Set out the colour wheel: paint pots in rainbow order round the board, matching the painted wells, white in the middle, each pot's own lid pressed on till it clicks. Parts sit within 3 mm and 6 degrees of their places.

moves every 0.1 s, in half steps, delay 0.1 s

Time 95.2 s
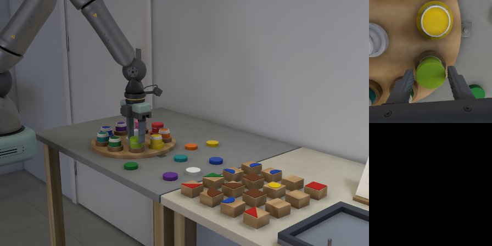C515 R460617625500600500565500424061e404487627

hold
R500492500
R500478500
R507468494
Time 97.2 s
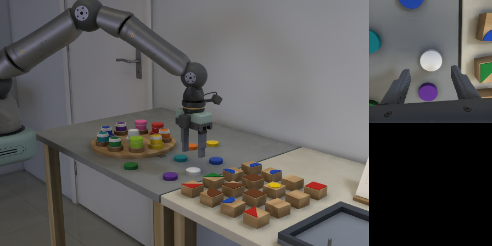C515 R507614583500600500565500424061e430514605

hold
R500514500
R500532500
R500548500
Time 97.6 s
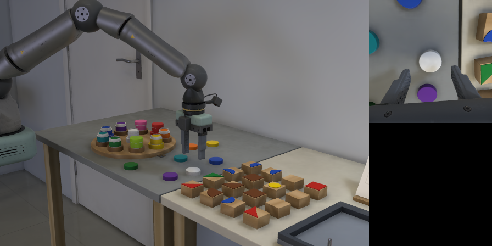C515 R507618583500600500565500424061e431516605

R500556500
R500550500
R499536502
R500518500
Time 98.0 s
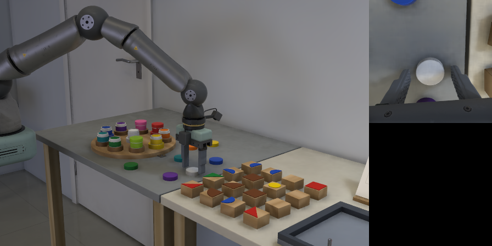C515 R507628583500600500565500424061e433521604

R500506500
hold
R500500500500500500471
hold
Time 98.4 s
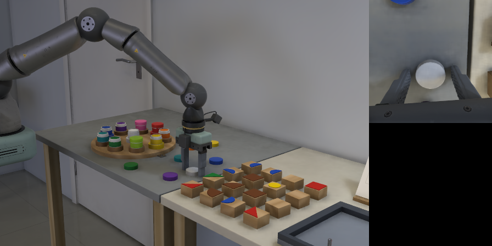C515 R507629583500600500565500424057e434521604

hold
hold
R500496500
R500476500
R499452502
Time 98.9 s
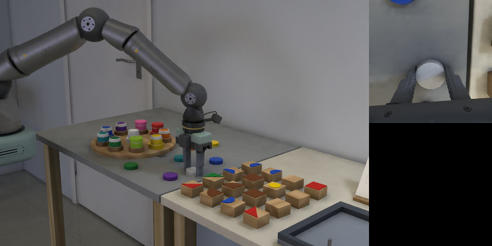C515 R507628583500600500565500424043e433520604

R496428505
R492412510e473452519
R476420533
R457442558
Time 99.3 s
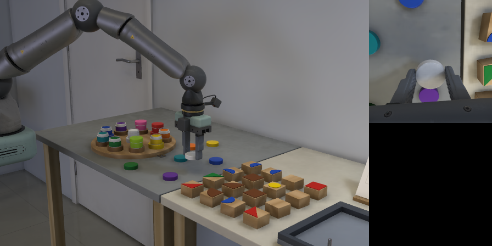C515 R505611585501600500565500424043e427509608

R443470576
R438492585
R436500588
R434500588
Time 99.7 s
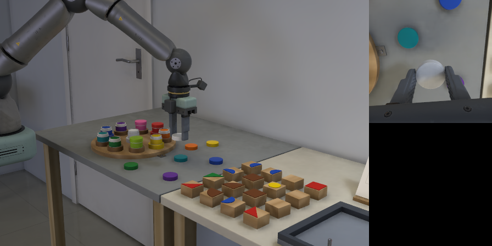C515 R493606602500600500565500424043e417497618

R434500588
R437500587
R435500586
R434500588
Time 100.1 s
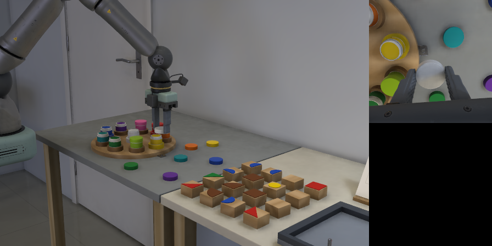C515 R478606621501600500565499424043e407489626

R436500588
R437500587
R438498583
R443498576
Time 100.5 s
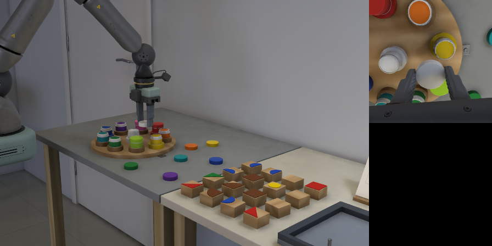C515 R464606641500600500565500424043e398484634

R458500556
R473502534
R489500517
hold
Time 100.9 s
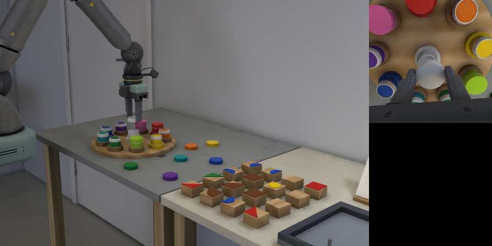C515 R455606652500600500565500424043e394483637

R500500500
hold
R500504500
R500520500
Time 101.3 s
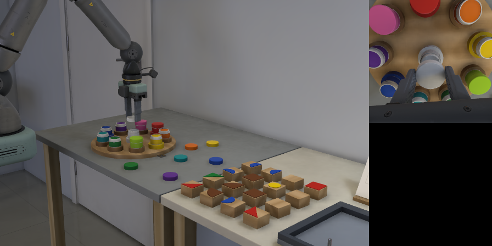C515 R455606652500600500565500424043e394483637

R500536500
R500538500
R498530499
R500522500
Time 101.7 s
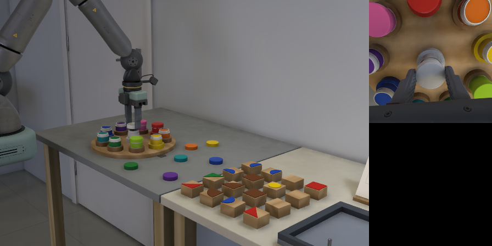C515 R455614652500600500565500424043e398486638

R501520498
R501520498
R500520500
R500518500
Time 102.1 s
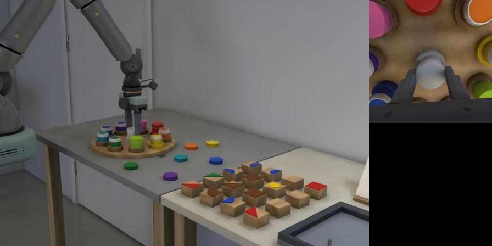C515 R455617652500600500565500424043e401487639

R500516500
R500510500
R500502500
R500500500
hold
